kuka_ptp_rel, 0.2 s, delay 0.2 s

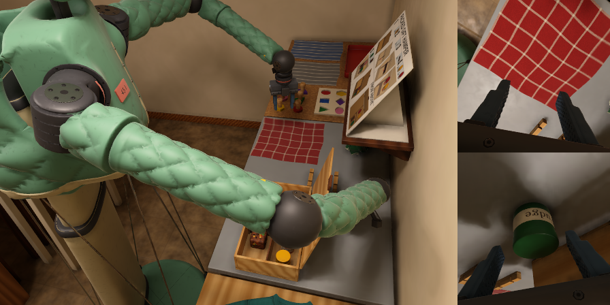R joints 73 27 -111 70 116 -59 -101, 800 -100 63, -30 35 -88, -76 -65 0, 78. L joints 73 64 -98 109 -105 70 -41, 677 390 213, 0 -1 -100, 100 1 0, 59. Torso joints 934. Base. Camera 451 -941 1129, -2 76 -65, 99 -6 -10

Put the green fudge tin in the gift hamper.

R: PTP_REL {A1 -0.02, A2 -0.14, A3 -0.27, A4 -0.33, A5 0.95, A6 0.09, A7 -0.75}
R: GRIP(74.9)
